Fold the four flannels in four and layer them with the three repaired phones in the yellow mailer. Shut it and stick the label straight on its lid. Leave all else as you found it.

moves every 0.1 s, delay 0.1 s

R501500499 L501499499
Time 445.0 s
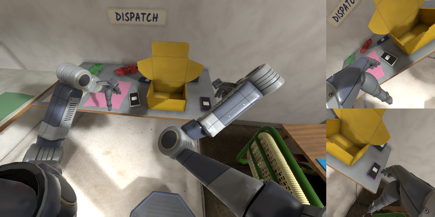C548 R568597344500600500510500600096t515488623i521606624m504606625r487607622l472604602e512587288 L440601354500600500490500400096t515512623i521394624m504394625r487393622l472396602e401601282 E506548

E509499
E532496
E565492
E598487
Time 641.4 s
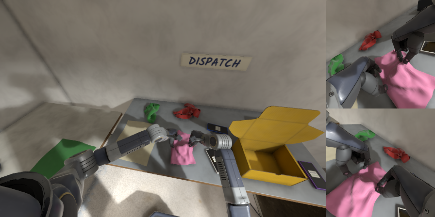C543 R542657343474597498493500600000t516538625i516553626m507545563r490543556l478542551e565634245 L518659346524597490462499407026t515482625i515425625m507457574r490459565l478461559e425614293 E510542

L502508500499500500500
L502509499e503499503
L502510499
L502510500500500501500
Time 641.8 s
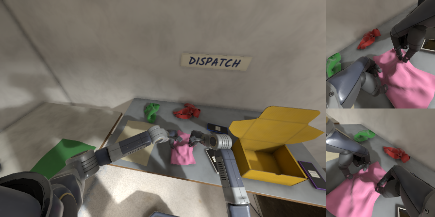C543 R542657342474597498493500600000t516538625i516553626m507545563r490543556l478542551e565634245 L519663347524596489462498407026t515482625i515425625m507457574r490459565l478461559e426614293 E510542

L501509500
L501507500
L501504499500500500500
hold
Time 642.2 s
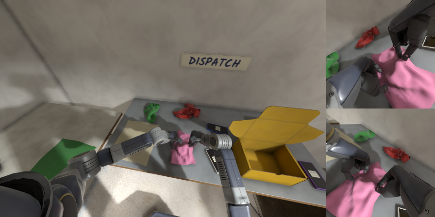C543 R542657343474597498493500600000t516538625i516553626m507545563r490543556l478542551e565634245 L520666347523597489462498407025t515482625i515426625m507457574r490459565l478461559e427615293 E510542

L500502499499500500500
Li500499501
hold
hold
hold
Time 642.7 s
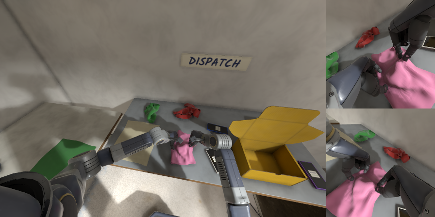C542 R542657343474597498493500600000t516538625i516553626m507545563r490543556l478542551e565634245 L520666347524597488462498407025t515482625i515426626m507457574r490459565l478461559e427615293 E510542

L500502498t500496500i500503500
Lt500494500i500505500
Li500506500
Lt500495500i500506500
Lt500495500i500506500
Lt500495500i500506500
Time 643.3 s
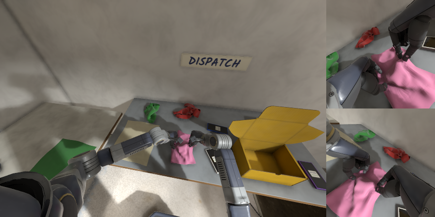C542 R542657343474597498493500600000t516538625i516553626m507545563r490543556l478542551e565634245 L520666347524596488462498407018t515476625i515430626m507457574r490459565l478461559e427615293 E510542

Lt500495500i500507500
Lt500495500i501507500
Lt500495500i501507500
Lt500495500i501508500
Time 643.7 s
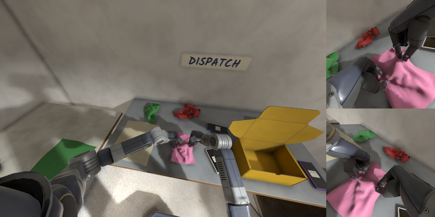C542 R542657343474597498493500600000t516538625i516553626m507545563r490543556l478542551e565634245 L520666347524596488462498407008t515470625i515437626m507457574r490459565l478461559e427615293 E510542

Lt500495500i501508500
Lt500495499i501508499
Lt500494499i501509498
Lt500494499i501509498
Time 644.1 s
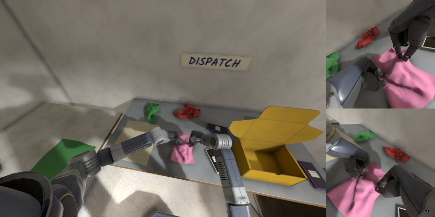C542 R542657343474597498493500600000t516538625i516553626m507545563r490543556l478542551e565634245 L520666347524596488462498407001t515466625i516442627m507457574r490459565l478461559e427615293 E510542

Li500504499
Lt500496499i501505499
Lt500490497i501511496m500500499r500500499l501499499
Lt501485495i503516494m500500497r500500497l501499497
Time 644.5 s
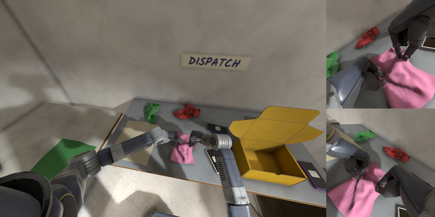C542 R542657343474597498493500600000t516538625i516553626m507545563r490543556l478542551e565634245 L520666347523596488462498408000t515464625i516446626m507457574r490459565l478461559e427615293 E510542

Lt501483494i503517493
Lm500500497r500500497
Lm500500497r500500497l501500498
Lm500500497l501500498
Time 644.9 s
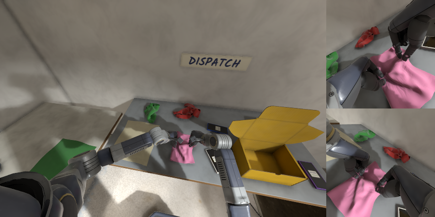C542 R542657343474597498493500600000t516538625i516553626m507545563r490543556l478542551e565634245 L520666347523596488462497408000t516464625i516447626m507457571r490459562l479460556e427615293 E510542

Lm500500497r500500497l500500498
Lm500500497l500500498
Lm500500497r500499497l500500498
Lm500500497l500499498
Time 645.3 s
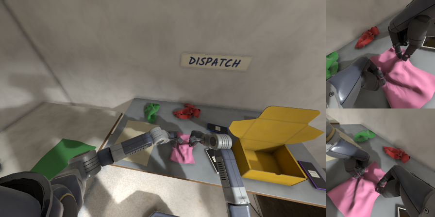C542 R542657343474597498493500600000t516538625i516553626m507545563r490543556l478542551e565634245 L520666347523596488462497408000t516464625i516447626m507457566r490459559l479460553e427615293 E510542

Lr500499498l500499498
Lm500499498
Lr499499499l500499499
Ll500499499
Lm500499499
Lr500499499
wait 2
R500498499 L499497499
